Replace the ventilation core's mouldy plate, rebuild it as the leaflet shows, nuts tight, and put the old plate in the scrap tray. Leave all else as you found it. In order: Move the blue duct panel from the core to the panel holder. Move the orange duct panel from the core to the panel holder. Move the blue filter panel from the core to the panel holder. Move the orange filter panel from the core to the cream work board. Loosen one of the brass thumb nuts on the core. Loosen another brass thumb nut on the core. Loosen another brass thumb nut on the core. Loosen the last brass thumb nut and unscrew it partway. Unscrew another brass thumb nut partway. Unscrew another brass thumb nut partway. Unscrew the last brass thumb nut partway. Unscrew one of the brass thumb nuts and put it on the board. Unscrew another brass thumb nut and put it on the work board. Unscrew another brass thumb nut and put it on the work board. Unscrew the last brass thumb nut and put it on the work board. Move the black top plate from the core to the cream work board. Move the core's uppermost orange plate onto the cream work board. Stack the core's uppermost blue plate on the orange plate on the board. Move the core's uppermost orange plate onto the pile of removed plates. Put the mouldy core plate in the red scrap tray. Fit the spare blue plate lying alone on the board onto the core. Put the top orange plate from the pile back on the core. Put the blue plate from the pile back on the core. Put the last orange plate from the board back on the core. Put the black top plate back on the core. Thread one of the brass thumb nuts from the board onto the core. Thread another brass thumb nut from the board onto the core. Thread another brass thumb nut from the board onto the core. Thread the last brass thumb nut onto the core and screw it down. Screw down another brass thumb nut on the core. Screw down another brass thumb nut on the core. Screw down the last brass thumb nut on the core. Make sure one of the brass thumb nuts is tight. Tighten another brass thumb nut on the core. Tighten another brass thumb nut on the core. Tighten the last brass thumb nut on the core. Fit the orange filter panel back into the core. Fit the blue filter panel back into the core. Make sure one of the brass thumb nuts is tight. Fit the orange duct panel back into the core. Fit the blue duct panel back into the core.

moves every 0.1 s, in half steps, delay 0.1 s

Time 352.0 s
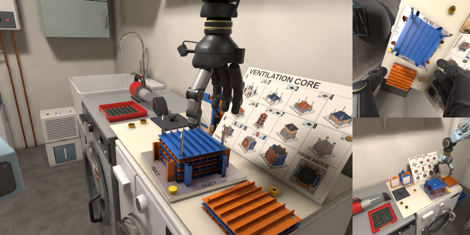C521 R529546378501600500559499581122t500426676i530572678m500572678r470571678e449405334

R547536419500434500500
R543556426498434499500
R534570437498434499500
R528576447500436500500
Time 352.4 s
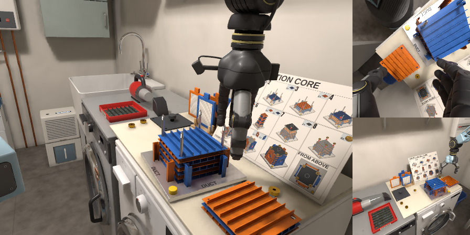C521 R539554361500600501513499599122t500426676i530572678m500572678r470571678e458409325

R524574454500442500500
R522566462499450497500
R517556471499458497500
R512546479501466498500e534530469
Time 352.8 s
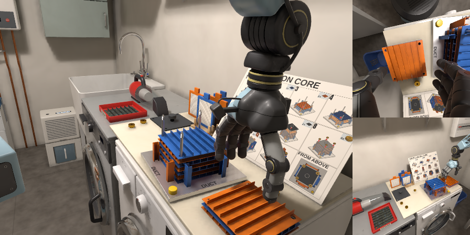C521 R545569350499600501470499595122t500426676i530572678m500572678r470571678e471418316

R505538487500478500500e526522478
R500526496498488499500e518514492
R499512502e507506500
Re499500502
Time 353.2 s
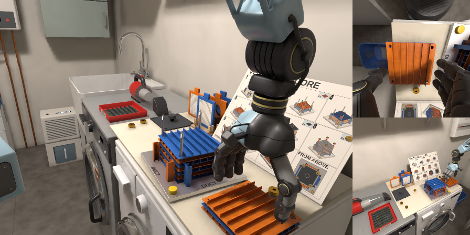C521 R547578347499600501452499588122t500426676i530572678m500572678r470571678e478423312

hold
R500500500
R500508500
R500524500
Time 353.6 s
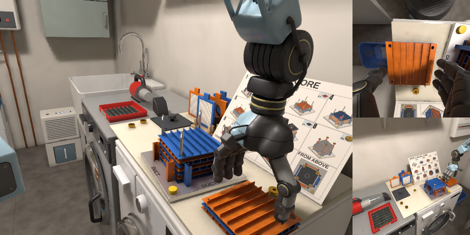C521 R547578348499600501452499588122t500426676i530572678m500572678r470571678e478423312

R501536503502500501500
R501538503
R500528500
hold
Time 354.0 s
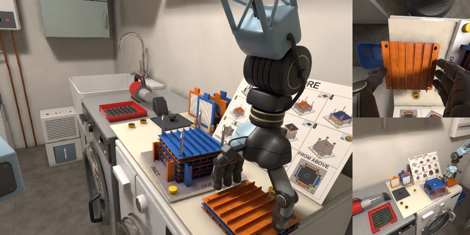C521 R547585348499600501452498588122t500426676i530572678m500572678r470571678e482427312

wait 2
R500502500
Rt500503500i500497500m500498500r500498500
Rt500507500i500493500m500494500r500494500
Rt500510500i500490500m500491500r500491500
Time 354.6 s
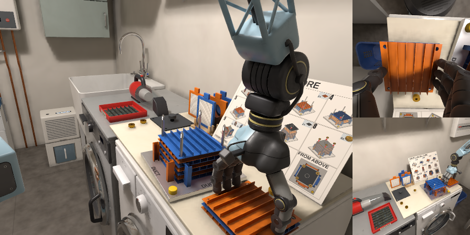C521 R547586348499600501452499588122t500426675i530571678m500571678r470571678e483427312

Rt500511500i500494500m500490500r500490500
Rt500501501i500498500m500499500r500499500
Rt500507502i500496501m500497501r500497501
Rt500514502i500492501m500493501r500493501
Rt500517502i500490501m500491501r500491501
hold
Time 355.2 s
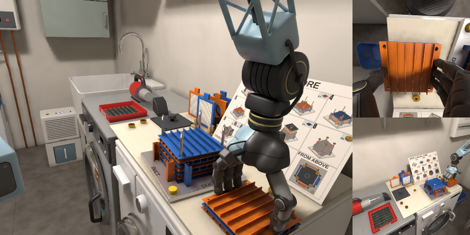C521 R547586348499600501452499588115t500429676i530567678m500567678r470567678e483427312

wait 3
R500496500
R500478500
R500456500
R495440504
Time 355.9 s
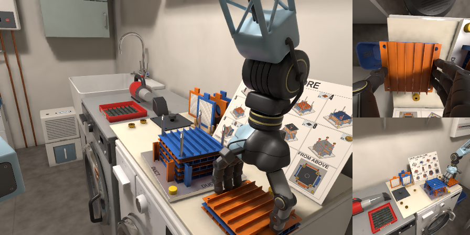C521 R547584348499600501452499588114t500429676i530567678m500567678r470567678e481426312

R493432512
R486424524500502500500
R481418533500504500500
R473414542
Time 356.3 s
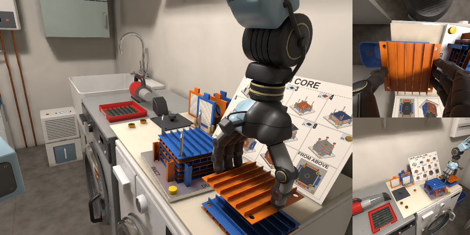C521 R545570350500600501453499588114t500429676i530567678m500567678r470567678e472419313

R472416548500502500500
R468422555500504500500t500518500i500489500m500490500r500490500
R462436566501504503500
R456456576501504503500
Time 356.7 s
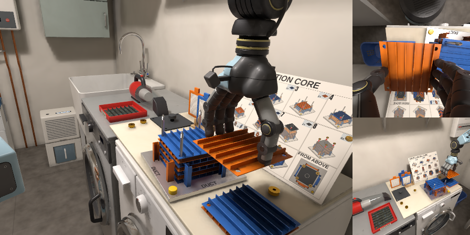C521 R539552360501600501455499589113t500430676i530566678m500566678r470567678e459410318

R452472583
R451482585500502500500
R452486583500504500500
R456492576
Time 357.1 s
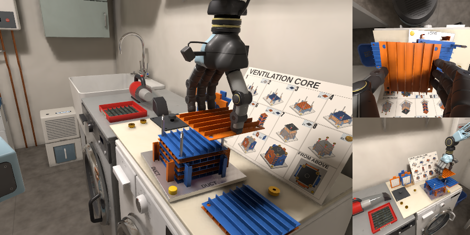C521 R529545377500600501457499590113t500429676i530566678m500566678r470566678e452406325

R461496568501502503500
R467504557
R473512547502502501500
R481520533
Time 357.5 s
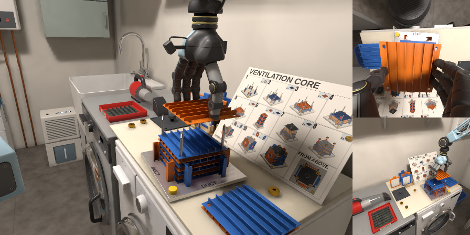C521 R520544392500600501459499591113t500429676i530566678m500566678r470566678e450406331

R489524519e519508504
R498526508e522510499
R500522500
R500512500
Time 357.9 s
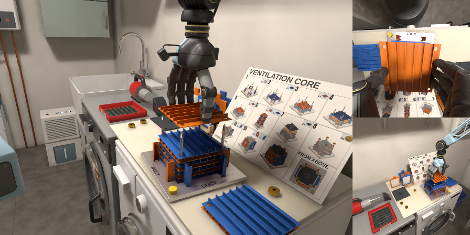C521 R518549397499600501460499592113t500429676i530566678m500566678r470566678e454407333

hold
hold
hold
R497502501498502499500
R497504501498502496500
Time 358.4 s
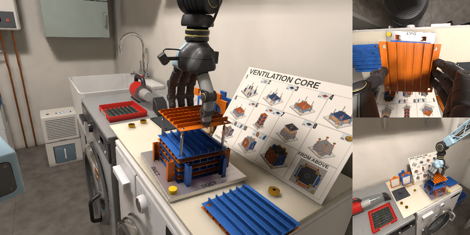C521 R518551397499600502460498592113t500429676i530566678m500566678r470566678e455408333

R499508502
R499510502
R499510502
R500510500
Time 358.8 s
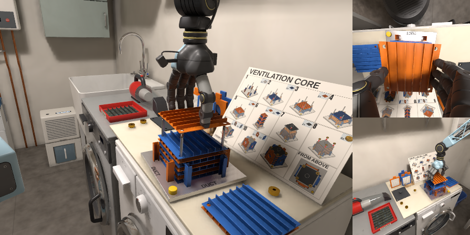C521 R517552397501600500461500592113t500429676i530566678m500566678r470566678e455408334

R498510499
R500510500
R500506500
hold
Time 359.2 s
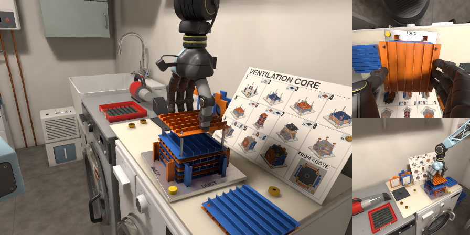C521 R517555397501600500461500592113t500429676i530566678m500566678r470566678e456409335

hold
R500500500
R500502500
R500514500
R500530500
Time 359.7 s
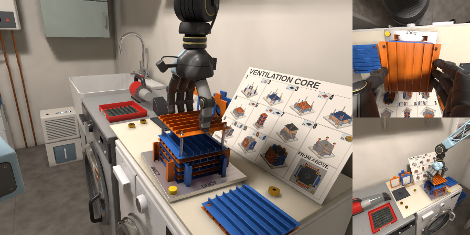C521 R517555397501600500461500592113t500429676i530566678m500566678r470566678e457409335

R500542500
R500544500
R500538500
R500530500
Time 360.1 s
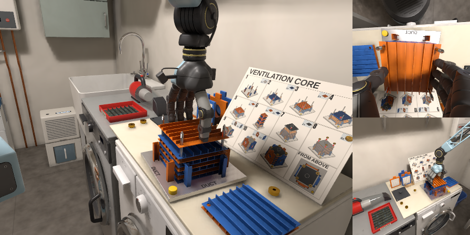C521 R517563397501600500461500592113t500429676i530566678m500566678r470566678e462412337

R498518499
hold
hold
R500500500
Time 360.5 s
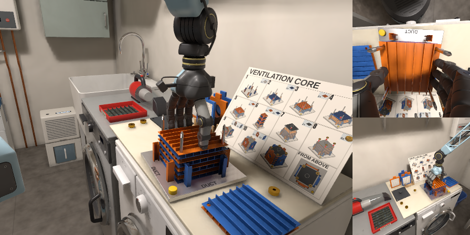C521 R517567397501600501461500592113t500429676i530566678m500566678r470566678e465413338

Rt500514502i500492501m500492501r500493501
Rt500505500i500497500m500498500r500498500
Rt500499500i500501500m500501500r500501500
hold
Rt500499500i500501500m500501500r500501500
Rt500499500i500502500m500502500r500502500
Rt500497500i500504500m500504500r500504500
Rt500496500i500505500m500504500r500504500
Ri500505500m500503500
Ri500504500
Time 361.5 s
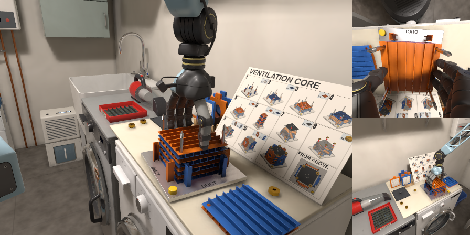C521 R517567397501600501460500592121t500426675i530570678m500570678r470570678e464413338

R500496500i500501500
R500478500i500499500
R500458500t500501500i500499500
R499440502
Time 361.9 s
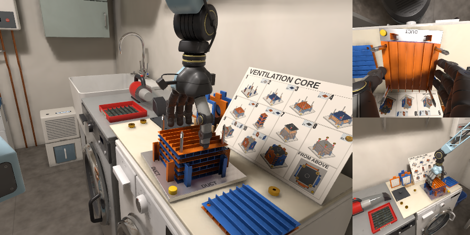C521 R517564397501600500461500592124t500424675i530572678m500571678r470571678e463412337

R500434500
R501438498500504500500t500501500i500499500
R503448495499508502500
R512464479499518502500
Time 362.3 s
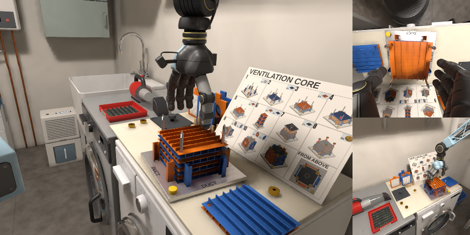C521 R517551397502600501462500593123t500425675i530572678m500571678r470571678e454408335

R522478462502526501500
R532486449502534501500
R536492442500538500500
R538498439499538502500
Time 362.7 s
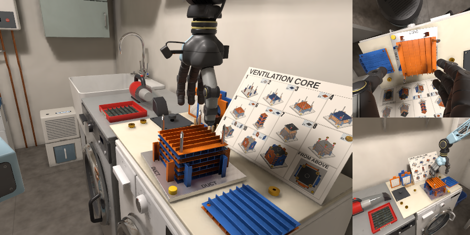C521 R522546389501600501482499598122t500425675i530572678m500571678r470571678e450406332

R536500438500538500500
R535500435500538500500e506502482
R534502437500540500500e510504483
R536508438500540500500
